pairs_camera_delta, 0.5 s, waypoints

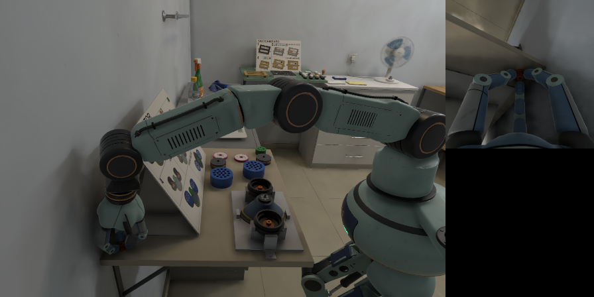R -237 219 613, -20 83 52, -98 -17 -10, 16, tips 0 -16 146, 14 8 147, -14 8 147. Base. Camera 499, 3 -89 -46

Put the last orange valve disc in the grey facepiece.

position x=+0 y=+1 z=+1 grip=-16 thumb thumb_x=+0 thumb_y=+6 thumb_z=+0 index index_x=-7 index_y=-4 index_z=-1 middle middle_x=+6 middle_y=-4 middle_z=-1 | base forward=+0 left=+0 turn_left=+0.0
